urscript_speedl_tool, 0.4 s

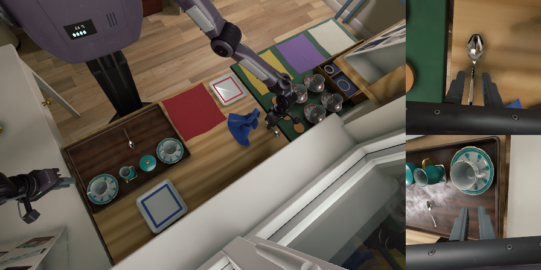R -382 728 79, 29 94 19, -78 35 -52, 14. L 456 870 393, 11 98 -17, -83 0 -55, 26. Base. Camera 886, 11 93 35, 99 -12 0

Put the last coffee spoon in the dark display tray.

speedl(in_tool([0.000, 0.000, 0.000, 0.00, 0.00, 0.00]), a=5) # right
rq_move(223) # right
speedl(in_tool([0.000, 0.000, -0.001, 0.01, 0.02, 0.00]), a=5) # left
rq_move(255) # left
set_base([0.000, 0.000, 0.000])
